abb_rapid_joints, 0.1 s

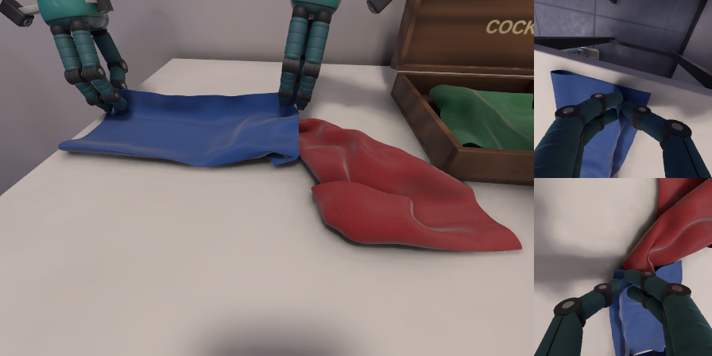R joints 99 24 -92 55 116 -77 -132, 521 5 44, -19 14 -97, -98 1 19, 2, tips 0 -9 144, 12 10 146, -12 12 146. L joints 90 57 -93 70 116 -76 -147, 520 260 26, -18 -18 -97, 97 13 -21, 0, tips 0 6 143, 12 -8 145, -12 -11 146. Torso joints 481. Base. Head 6 41. Camera 192 8 184, 75 8 -66, 10 -99 0
T_ROB_R: MoveAbsJ [98.9,23.8,-91.7,54.9,116.5,-77.3,-132.3], vmax, fine, tool0;
T_ROB_R: g_MoveTo 2.5;
T_ROB_R: Set_thumb [0.0,-8.6,144.0];
T_ROB_R: Set_index [11.5,9.9,145.9];
T_ROB_R: Set_middle [-11.5,12.1,146.0];
T_ROB_L: MoveAbsJ [89.5,57.0,-92.8,69.7,116.2,-76.0,-146.7], vmax, fine, tool0;
T_ROB_L: g_MoveTo 0.0;
T_ROB_L: Set_thumb [0.0,6.4,142.6];
T_ROB_L: Set_index [11.5,-8.4,144.6];
T_ROB_L: Set_middle [-11.5,-11.4,146.0];
Set_torso [481.1];
Set_base [0.0,0.0,0.0];
Set_head [5.8,41.3];

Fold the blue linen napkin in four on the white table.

T_ROB_R: MoveAbsJ [98.8,22.9,-91.5,52.7,116.5,-78.0,-133.4], vmax, fine, tool0;
T_ROB_R: g_MoveTo 40.8;
T_ROB_R: Set_thumb [0.0,-29.6,145.3];
T_ROB_R: Set_index [11.5,27.5,146.3];
T_ROB_R: Set_middle [-11.5,27.9,146.1];
T_ROB_L: MoveAbsJ [89.4,56.2,-92.5,67.8,116.3,-76.5,-147.6], vmax, fine, tool0;
T_ROB_L: g_MoveTo 40.3;
T_ROB_L: Set_thumb [0.0,29.1,145.0];
T_ROB_L: Set_index [11.5,-28.9,146.1];
T_ROB_L: Set_middle [-11.5,-27.8,146.2];
Set_base [-0.1,0.0,0.0];
